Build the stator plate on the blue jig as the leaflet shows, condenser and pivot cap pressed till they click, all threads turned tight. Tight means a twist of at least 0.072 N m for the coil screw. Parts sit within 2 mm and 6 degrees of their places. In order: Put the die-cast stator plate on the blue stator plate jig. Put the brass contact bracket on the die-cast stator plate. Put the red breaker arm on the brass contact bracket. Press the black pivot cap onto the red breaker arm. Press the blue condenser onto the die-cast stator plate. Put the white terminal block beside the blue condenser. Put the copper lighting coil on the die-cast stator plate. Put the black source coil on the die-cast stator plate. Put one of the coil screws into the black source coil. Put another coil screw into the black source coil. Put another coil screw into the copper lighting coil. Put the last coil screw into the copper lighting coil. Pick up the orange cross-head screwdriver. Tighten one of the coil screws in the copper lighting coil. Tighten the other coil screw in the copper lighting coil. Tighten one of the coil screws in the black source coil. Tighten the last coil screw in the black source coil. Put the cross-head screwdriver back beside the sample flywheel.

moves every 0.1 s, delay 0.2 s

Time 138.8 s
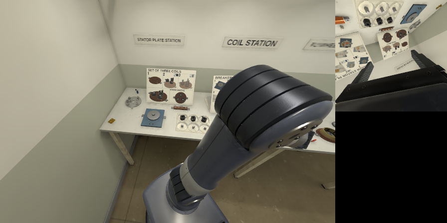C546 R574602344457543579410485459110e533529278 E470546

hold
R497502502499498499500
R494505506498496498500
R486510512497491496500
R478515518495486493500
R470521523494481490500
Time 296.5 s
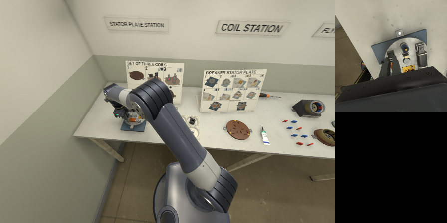C553 R432655353500600500508500600008e489559303 E506553

hold
R501500499
R501502500
R501504500
R501505499
R501505499
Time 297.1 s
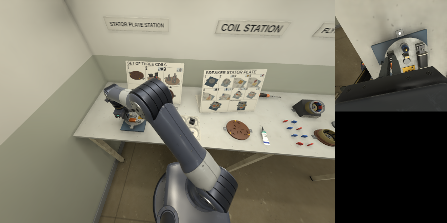C553 R432656353500600500508500600008e489559303 E506553

R501503499
hold
hold
R501501500500500500510
R501501500500500500506
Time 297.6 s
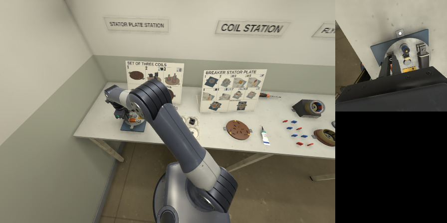C553 R432657353500600500508500600008e488559303 E506553

hold
R501499499
hold
hold
hold
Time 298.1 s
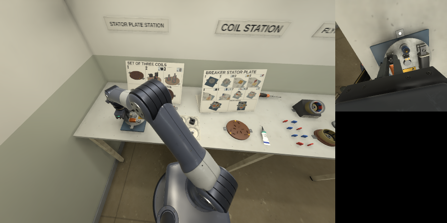C553 R432658353500600500508500600014e488560303 E506553

R501496499
R501493500
R503486501501500501500
R508481503502500502500
R519478508504500503500
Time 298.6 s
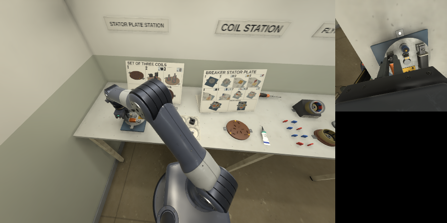C553 R433655353500600500508500600014e490558303 E506553

R529479515507500505504
R541483521509500507500
R549489525510500507500
R555493527509500506500
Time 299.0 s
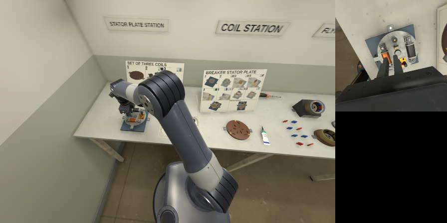C553 R444647359492599510509491599018e500548300 E506553

R555496525506500503500
R556498525504501500500
R557500525502501498500
R556502523499500496500
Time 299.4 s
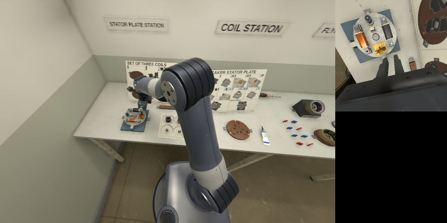C553 R468645371487597520510482598018e514542300 E506553

R556503523496500495500
R556505522492500495500
R555507520490500494500
R546511516490500495500
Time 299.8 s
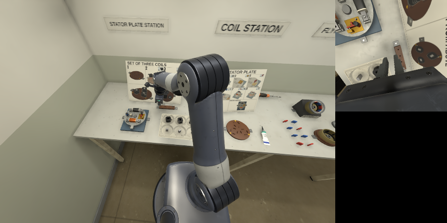C553 R492647381493599513509487599018e522543307 E506553

R536514512491500496500
R523518507494500497500
R511520503
R504519500500500499500
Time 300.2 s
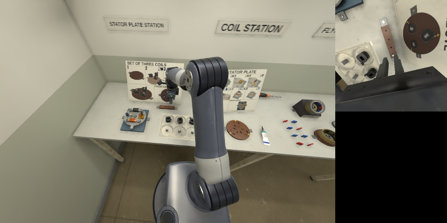C553 R508653387499600500508500600018e526550317 E506553

R502517499
R501512499
R500507499
hold
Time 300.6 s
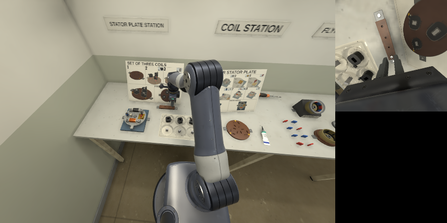C553 R509661387500600500508500600018e526553320 E506553

R501500499
R501499499
hold
hold
hold
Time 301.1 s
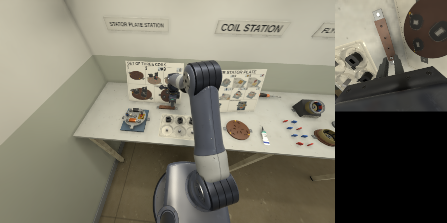C553 R509661387500600500508500600018e526554320 E506553

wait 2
R502500499
hold
R503502499
R503505499
R503507499
R502507499
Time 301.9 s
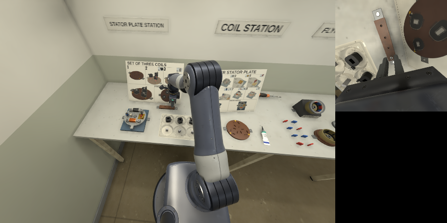C553 R510662387500600500508500600018e526554321 E506553

R502505499
R501503499
hold
hold
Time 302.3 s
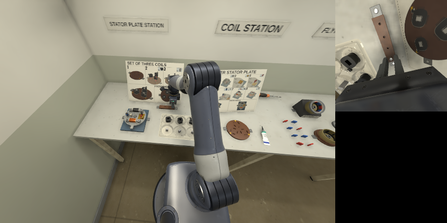C553 R510665387500600500508500600018e526555322 E506553

R501499499500500500482
hold
hold
hold
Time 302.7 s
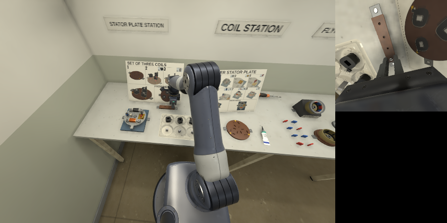C553 R510665387500600500508500600009e526555322 E506553

hold
hold
R501497499
R501493499
R500485499
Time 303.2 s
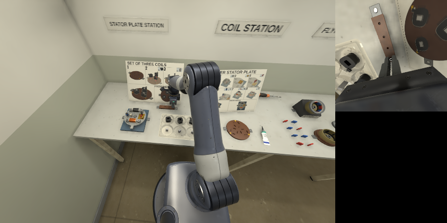C553 R510665387500600500508500600008e526555322 E506553

R500477499
R499469498
R496465497
R487466491
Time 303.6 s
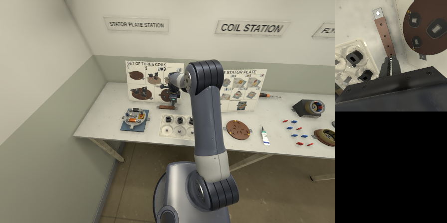C553 R510656387500600500508500600008e526551318 E506553

R477472485
R464480477
R455488471
R450493468
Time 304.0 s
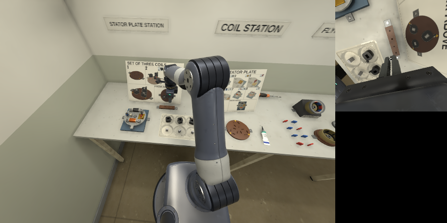C553 R500644381500600501508499600008e523546310 E506553

R448496467
R446499466
R447501467
R449503468
